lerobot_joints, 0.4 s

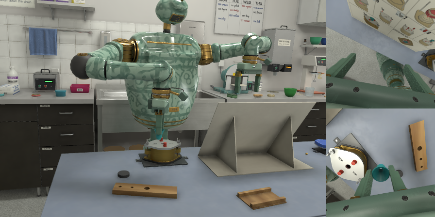R joints 77 51 -82 112 -137 108 153, 423 -231 168, 1 0 -100, 80 -61 1, 37. L joints 114 56 -103 121 136 -107 98, 383 240 296, 0 0 -100, 0 -100 0, 110. Torso joints 425. Base. Camera 1243 -685 443, -85 48 -20, 48 87 4
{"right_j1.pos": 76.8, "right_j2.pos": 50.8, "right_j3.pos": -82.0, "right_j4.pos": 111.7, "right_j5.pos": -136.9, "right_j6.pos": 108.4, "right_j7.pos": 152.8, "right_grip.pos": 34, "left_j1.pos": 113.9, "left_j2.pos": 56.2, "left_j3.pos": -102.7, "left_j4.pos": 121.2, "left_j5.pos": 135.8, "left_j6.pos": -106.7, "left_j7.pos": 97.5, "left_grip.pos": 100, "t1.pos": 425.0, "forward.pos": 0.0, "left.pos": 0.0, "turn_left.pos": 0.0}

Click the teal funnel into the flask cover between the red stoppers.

{"right_j1.pos": 74.9, "right_j2.pos": 44.6, "right_j3.pos": -86.6, "right_j4.pos": 126.7, "right_j5.pos": -141.7, "right_j6.pos": 109.7, "right_j7.pos": 153.6, "right_grip.pos": 25, "left_j1.pos": 113.9, "left_j2.pos": 56.2, "left_j3.pos": -102.7, "left_j4.pos": 121.2, "left_j5.pos": 135.7, "left_j6.pos": -106.6, "left_j7.pos": 97.5, "left_grip.pos": 100, "t1.pos": 425.0, "forward.pos": 0.0, "left.pos": 0.0, "turn_left.pos": 0.0}
